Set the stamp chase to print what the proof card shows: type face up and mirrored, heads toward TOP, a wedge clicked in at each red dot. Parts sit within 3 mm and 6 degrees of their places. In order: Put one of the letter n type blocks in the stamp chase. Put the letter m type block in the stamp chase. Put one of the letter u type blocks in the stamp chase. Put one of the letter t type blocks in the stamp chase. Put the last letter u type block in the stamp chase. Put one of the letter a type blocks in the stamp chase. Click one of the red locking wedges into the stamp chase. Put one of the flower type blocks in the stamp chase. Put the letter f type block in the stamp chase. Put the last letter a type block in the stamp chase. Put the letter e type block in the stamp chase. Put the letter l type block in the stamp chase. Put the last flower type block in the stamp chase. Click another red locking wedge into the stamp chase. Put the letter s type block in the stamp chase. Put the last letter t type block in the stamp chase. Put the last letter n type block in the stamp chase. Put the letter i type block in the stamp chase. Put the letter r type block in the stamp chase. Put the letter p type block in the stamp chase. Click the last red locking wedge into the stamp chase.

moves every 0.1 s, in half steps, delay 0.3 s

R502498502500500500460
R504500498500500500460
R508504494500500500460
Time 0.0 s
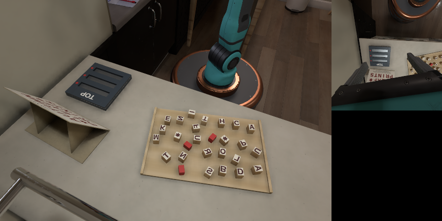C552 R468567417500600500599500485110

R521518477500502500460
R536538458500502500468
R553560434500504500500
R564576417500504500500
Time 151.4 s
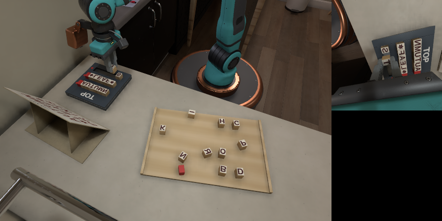C552 R456629404500600500458500409021

R502504500
R502510500
R502520500
R502524502
R502524502
R502520502
R504516500
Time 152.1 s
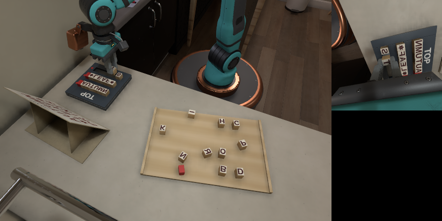C552 R456632403500600500458500409021

R506514500
R508508498
R508504498
hold
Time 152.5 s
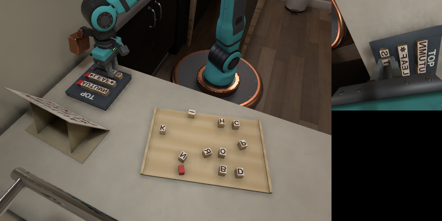C552 R456636403500600500458500409021

hold
hold
R502498500500500500515
R502498500500500500509
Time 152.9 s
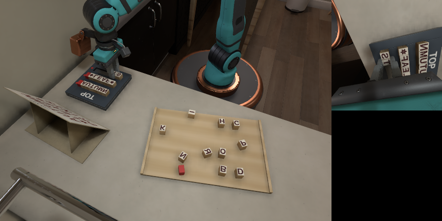C552 R457636403500600500458500409021

hold
R502498502
R502496502
R502488502
R502478502
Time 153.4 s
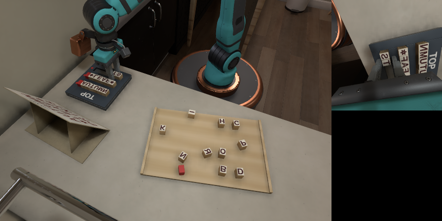C552 R457636403500600500458500409030

R504466500
R508458492
R523456471500502500500
R541460446500504500500
R564474415500506500500
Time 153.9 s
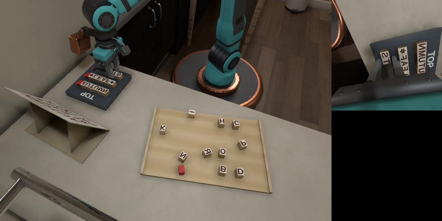C552 R457632403500600500458500409030

R581486394500506500500
R592494378500508500500
R596496374498508500500
R596498370498508500500
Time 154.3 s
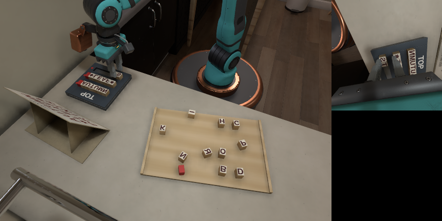C552 R464627393500600500456500410030

R598498371498508498500
R598498371498508498500
R598498371498508498500
R598496371498508500500
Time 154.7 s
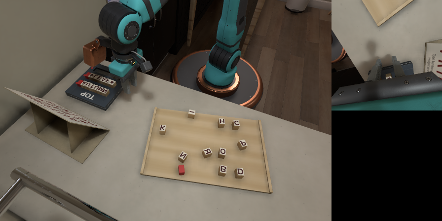C552 R479627371499600500452500412030

R598498371500508500500
R598498371500510500500
R596500372498510498500
R588504382498508498500
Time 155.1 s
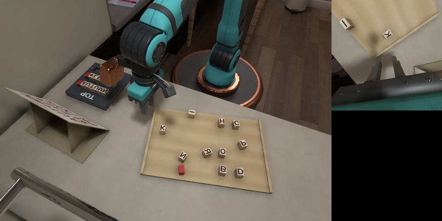C552 R496627349499600500448500415030

R577510398498506498500
R556514427
R536514456
R517508479498502500500
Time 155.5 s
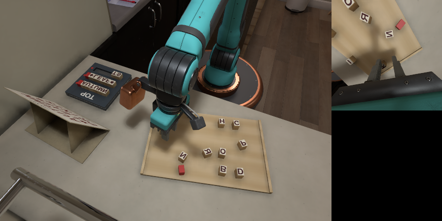C552 R511627328500600501444500417030

hold
hold
hold
R502498502
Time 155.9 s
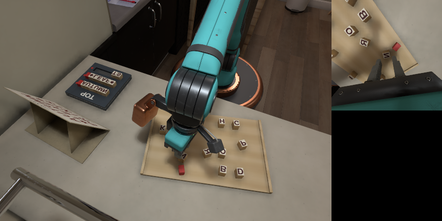C552 R517630320500600500442500418030

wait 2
R502506502
R502516502500498500500
R502528502
R502532502
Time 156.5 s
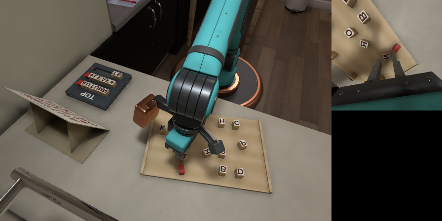C552 R517630320500600500442500418030

R502528502
R500522502
R500512500
R500506500500500500470
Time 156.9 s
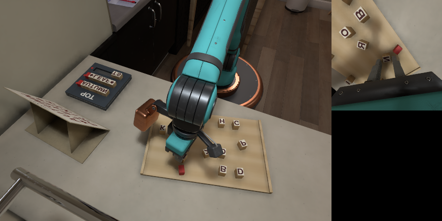C552 R517635320500600500443500418030

hold
R502498502
hold
hold
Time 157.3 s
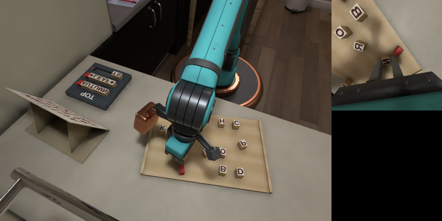C552 R517637320500600500443500418021

R502490502
R502482502
R502468502
R502458502
R498454508
R489452518
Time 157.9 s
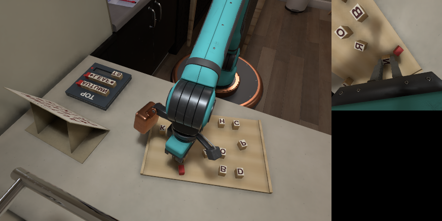C552 R517636320500600500443500418021

R468460543500498500500
R447468570500496500500
R425482601500494500500
R412490618500492500500
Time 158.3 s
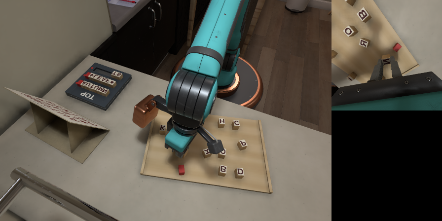C552 R516629322500600500443500418021

R404496628500492500500
R402498629500492502500
R400498631502492502500
R402498633502492502500
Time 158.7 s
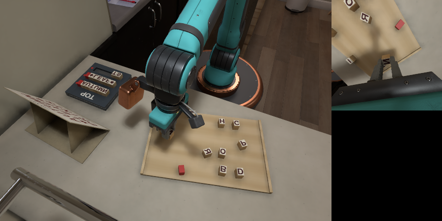C552 R503626338501600500446500416021

R402496633502492502500
R402498631502492502500
R400496631502492502500
R400498631502492502500
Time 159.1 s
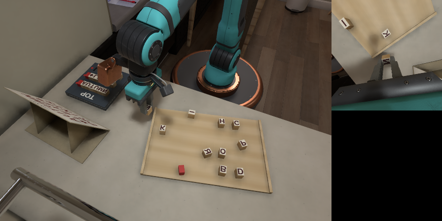C552 R486626360501600500450500413021

R400498631500492502500
R402498629500492502500
R410502622
R421508606502494502500
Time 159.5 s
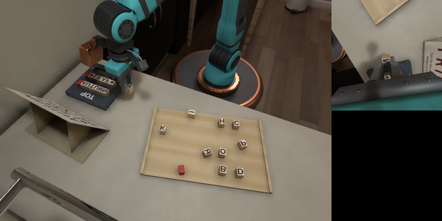C552 R467626385501600500455500411021

R444512577
R466512546
R485506523
hold
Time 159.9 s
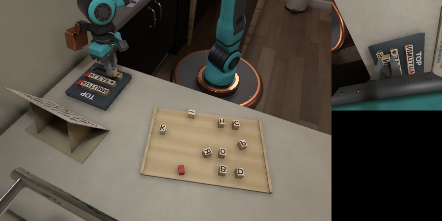C552 R454627402501600499457500410021

R500498504
hold
hold
hold
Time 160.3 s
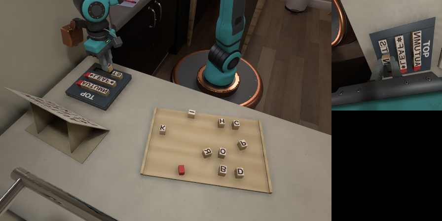C552 R451628406500600500458500409021

hold
R502504500
R502510500
R502520502
R502524502
R502524502
R502520500
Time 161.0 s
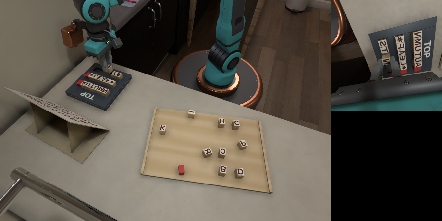C552 R451630406500600500458500409021

R504518500
R506514500
R508512498
R508504498
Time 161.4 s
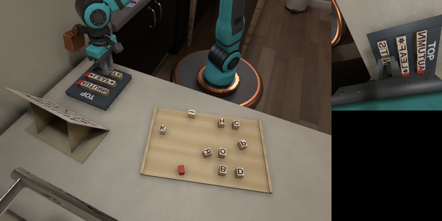C552 R451634406500600500458500409021

R508498498
hold
hold
hold
